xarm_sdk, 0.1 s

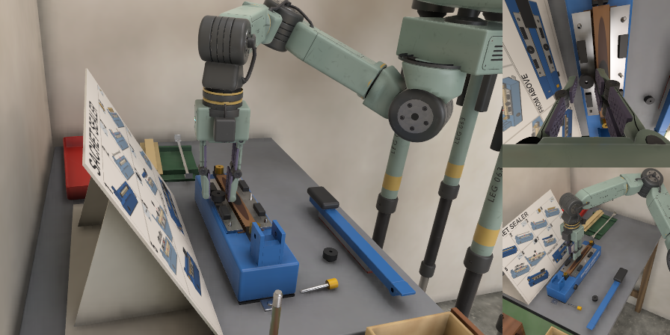R 674 -13 855, 0 0 -100, -95 32 0, 29. Base. Camera 986 619 1201, -47 -79 -40, -87 48 7
arm.set_servo_cartesian([674.5, -13.4, 854.9, 179.9, 0.0, -108.4])
arm.set_gripper_position(209)
base.move(0.0, 0.0, 0.0)

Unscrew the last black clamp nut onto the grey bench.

arm.set_servo_cartesian([674.5, -13.4, 854.9, 179.9, 0.0, -109.4])
